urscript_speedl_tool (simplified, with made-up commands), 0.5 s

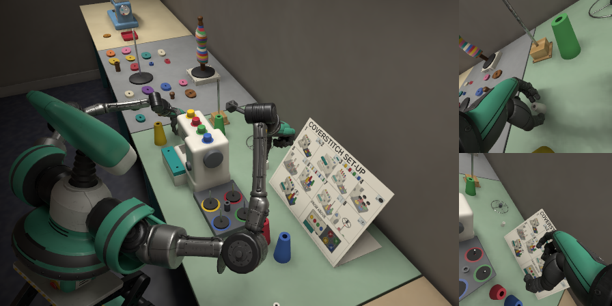R 124 687 849, 1 100 0, 59 -1 81, 43, tips 15 7 119, 15 86 119, 7 43 74, -10 40 66, -21 39 60. L -232 984 1372, -1 100 0, -57 -1 -82, 31, tips 15 -24 124, 23 -70 125, 6 -70 125, -10 -40 66, -22 -40 60. Base. Camera 1008, 0 63 77, 100 0 0

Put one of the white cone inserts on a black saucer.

right: speedl(in_tool([0.000, 0.000, 0.000, 0.00, 0.00, 0.00]), a=5)
right: rq_move(140)
right: set_thumb([0.000, 0.000, 0.000])
right: set_index([0.000, 0.000, 0.000])
right: set_middle([0.000, 0.000, 0.000])
right: set_ring([0.000, 0.000, 0.000])
right: set_little([0.000, 0.000, 0.000])
left: speedl(in_tool([0.001, 0.000, -0.003, 0.00, 0.00, 0.00]), a=5)
left: rq_move(210)
left: set_thumb([0.000, -0.012, 0.000])
left: set_index([0.000, 0.015, 0.000])
left: set_middle([0.000, 0.014, 0.000])
left: set_ring([0.000, 0.000, 0.000])
left: set_little([0.000, 0.000, 0.000])
set_base([0.000, 0.000, 0.000])
